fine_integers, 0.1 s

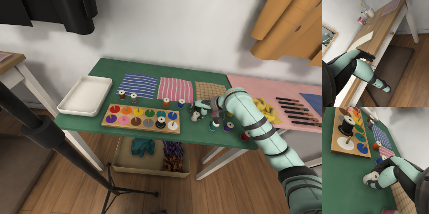R 508 -347 32, 0 0 -100, 93 38 0, 22, tips 13 21 104, 18 55 105, 3 56 105. L 432 528 167, 0 0 -100, -71 -70 0, 81, tips 13 10 103, 18 -89 104, 3 -89 105. Base. Head -20 32. Camera 240 -30 486, 59 -29 -75, -32 -94 11
50787,-34742,3199,-17489,-26090,57,2174,1298,2076,10426,1792,5450,10501,292,5570,10500,43170,52834,16695,28971,-12055,62,8060,1270,1031,10332,1783,-8900,10427,341,-8949,10526,0,0,0,-3475,5585

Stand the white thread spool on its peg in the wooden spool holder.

50788,-34743,3204,-17489,-26090,57,708,1303,3118,10213,1760,4740,10310,312,5168,10393,43162,52842,16696,28971,-12054,65,8060,1269,1031,10332,1783,-8900,10427,341,-8949,10526,0,5,3,-3464,5604
